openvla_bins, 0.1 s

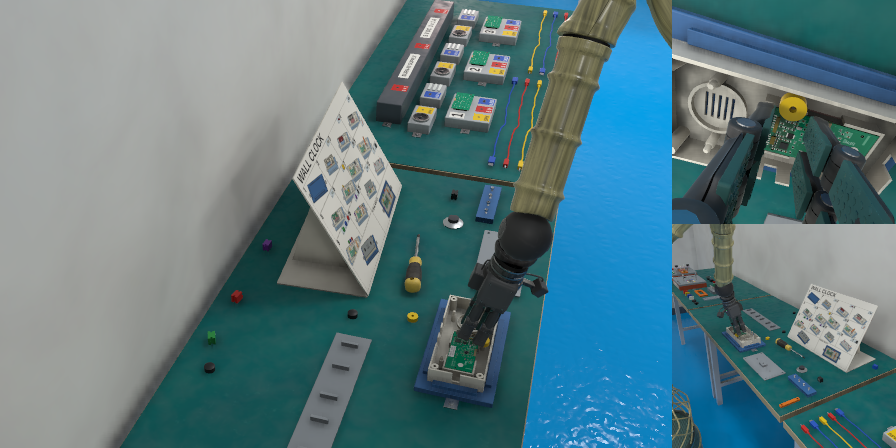R 254 189 1526, -25 74 62, -30 56 -78, 26. Base. Camera 1105, 0 -81 -58

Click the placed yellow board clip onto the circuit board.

128 128 128 128 128 128 29 128 128 128
